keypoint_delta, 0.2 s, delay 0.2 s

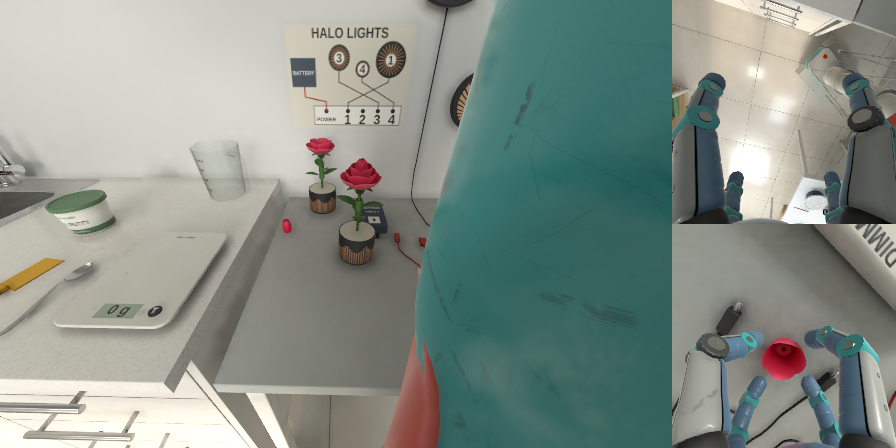R 429 333 377, 1 100 -1, -99 1 15, 54, tips 0 -34 123, 34 0 123, 0 33 123, -34 0 123. L -398 -145 -102, 0 100 0, 51 0 86, 126, tips 0 73 123, 73 0 123, 0 -73 123, -73 0 123. Base. Head -59 34. Camera 1221, 0 56 83, 100 0 0

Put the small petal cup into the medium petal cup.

R500508500495500501504500500t500504500i496500500m500496500r504500500 B500500500
